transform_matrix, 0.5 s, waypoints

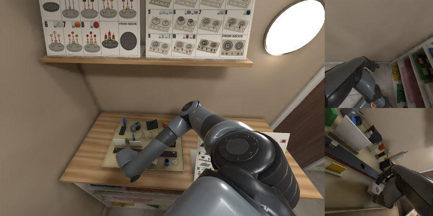R 400 -222 914, -32 -19 -93, 35 -93 7, 13, tips 16 25 123, 25 66 125, 6 44 65, -13 41 58. L 245 303 690, 26 -76 -60, -49 -64 59, 96, tips 17 13 122, 29 -106 123, 6 -107 125, -18 -107 121. Base. Head -40 42. Camera 114 -54 1618, 57 -48 -67, -64 -77 0
right matrix: 0.881 0.348 -0.320 0.400 0.300 -0.935 -0.191 -0.222 -0.365 0.072 -0.928 0.914; gripper: 0.013; thumb: 0.016 0.025 0.123; index: 0.025 0.066 0.125; middle: 0.006 0.044 0.065; ring: -0.013 0.041 0.058
left matrix: 0.829 -0.494 0.260 0.245 -0.142 -0.637 -0.758 0.303 0.540 0.592 -0.598 0.690; gripper: 0.096; thumb: 0.017 0.013 0.122; index: 0.029 -0.106 0.123; middle: 0.006 -0.107 0.125; ring: -0.018 -0.107 0.121
base: 0.000 0.000 0.000
head: -0.697 0.732

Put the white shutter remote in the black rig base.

right matrix: 0.881 0.347 -0.321 0.401 0.299 -0.935 -0.191 -0.224 -0.366 0.072 -0.928 0.921; gripper: 0.000; thumb: 0.019 0.035 0.121; index: 0.024 0.057 0.122; middle: 0.006 0.045 0.064; ring: -0.013 0.042 0.057
